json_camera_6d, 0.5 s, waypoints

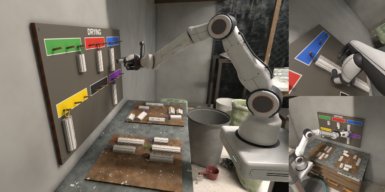R -183 -245 1219, -98 4 20, 18 -27 94, 33, tips 22 29 160, 22 105 162, 9 61 105, -14 57 94, -30 55 84. Base. Camera 1382, -1 -95 -32
{"arm": {"position": [-0.183, -0.245, 1.219], "rotation": [-0.097, -0.961, -0.261, 0.180, -0.275, 0.945], "gripper": 0.033, "thumb": [0.022, 0.029, 0.160], "index": [0.022, 0.105, 0.162], "middle": [0.009, 0.061, 0.105], "ring": [-0.014, 0.057, 0.094], "little": [-0.030, 0.055, 0.084]}, "base": [0.000, 0.000, 0.000]}

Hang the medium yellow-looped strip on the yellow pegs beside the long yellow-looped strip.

{"arm": {"position": [-0.067, -0.177, 1.273], "rotation": [-0.433, -0.880, 0.197, 0.286, 0.073, 0.955], "gripper": 0.033, "thumb": [0.022, 0.028, 0.161], "index": [0.022, 0.105, 0.162], "middle": [0.009, 0.062, 0.104], "ring": [-0.014, 0.057, 0.094], "little": [-0.030, 0.056, 0.084]}, "base": [0.000, 0.000, 0.000]}
